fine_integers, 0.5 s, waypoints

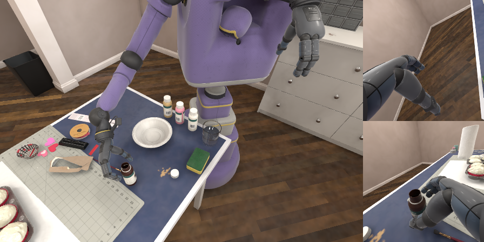R 500 -492 87, 37 62 -70, 86 -50 1, 65, tips 17 0 105, 26 81 107, 7 81 107. L 477 -4 451, 0 0 -100, -100 0 0, 83, tips 17 11 104, 26 -92 107, 7 -92 107. Camera 870 -346 689, -68 11 -72, 16 99 1
50024,-49243,8744,-22423,-12910,-9513,6524,1689,10,10548,2632,8094,10667,718,8094,10667,47690,-437,45051,22214,-22207,-47,8260,1681,1079,10424,2632,-9182,10654,718,-9182,10654

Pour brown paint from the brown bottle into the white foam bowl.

50572,-48278,7687,-22435,-12908,-9508,6217,1683,152,10616,2632,7937,10669,718,7858,10668,47675,-454,45059,22217,-22206,-26,8260,1681,1079,10424,2632,-9182,10654,718,-9182,10654
